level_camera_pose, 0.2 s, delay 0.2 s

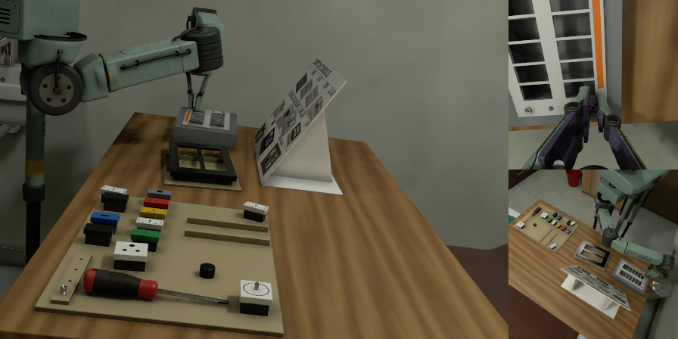R -126 387 1848, 1 100 0, -100 1 5, 7. Base. Camera 454, 4 29 96, 99 -14 0
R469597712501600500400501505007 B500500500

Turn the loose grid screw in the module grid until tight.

R467597713500600500440500580000
